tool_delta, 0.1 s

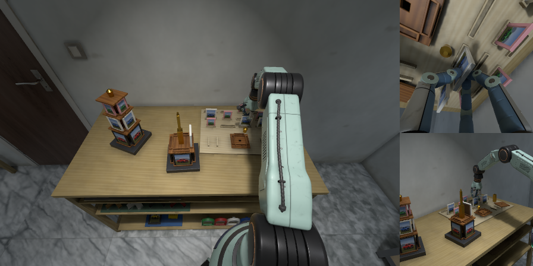R 285 658 752, 0 98 18, 4 -18 98, 7, tips 0 -19 147, 6 4 148, -8 4 148. Base. Head -34 47. Camera 764, 0 74 68, 100 0 0

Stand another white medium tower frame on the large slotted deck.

R500503482500500500494t500515493i482489487m517490487 B500500500
